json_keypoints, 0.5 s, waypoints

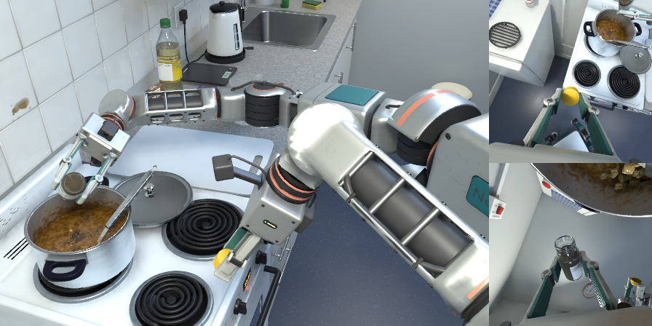R 738 -492 254, 58 81 -9, -68 42 -61, 41. L 556 -160 286, 32 -32 -89, -65 -76 4, 37. Camera 756 296 807, -36 -74 -57, -90 44 0
{"right": {"points": [668.8, -589.5, 264.9, 759.2, -505.1, 272.1, 717.6, -479.7, 235.1]}, "left": {"points": [517.0, -121.3, 392.8, 537.0, -181.9, 287.2, 574.2, -138.2, 284.8]}}

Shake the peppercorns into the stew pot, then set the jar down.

{"right": {"points": [648.4, -564.2, 269.9, 720.8, -465.6, 260.4, 710.9, -476.7, 210.8]}, "left": {"points": [516.7, -121.2, 392.9, 548.9, -167.6, 286.6, 561.8, -152.4, 285.7]}}
